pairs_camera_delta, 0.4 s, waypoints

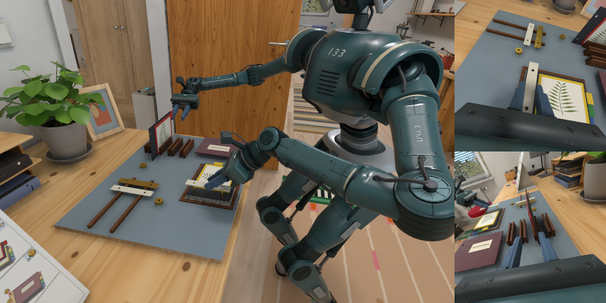R -197 -139 1038, -21 75 -63, -97 -10 21, 34. L -43 84 699, -73 50 47, 22 -47 85, 21. Base. Camera 1255, 3 -88 -48

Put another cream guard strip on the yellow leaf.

R: position x=-12 y=+0 z=+2 rotation rx=-0.1 ry=-2.0 rz=+1.9 | L: position x=+0 y=+0 z=+0 grip=-21 | base forward=+0 left=+0 turn_left=+0.0
